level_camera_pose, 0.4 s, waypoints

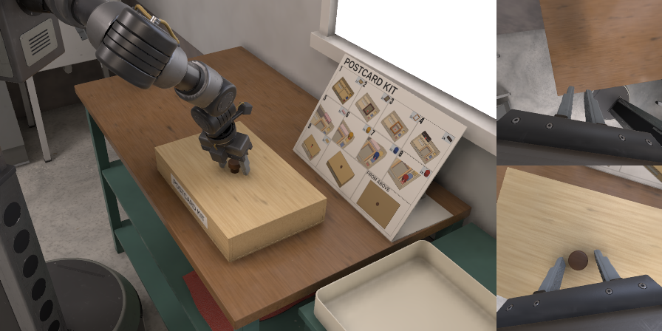R -37 749 1030, 19 92 33, 88 0 -48, 55. L -522 637 1587, 26 97 4, 16 0 -99, 20. Base. Camera 842, 0 59 81, 100 0 0
R491687508519592533588500452055 L369659647526597504516500401020 B500500500

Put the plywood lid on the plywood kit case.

R492676508519593533588500452080 B500500501
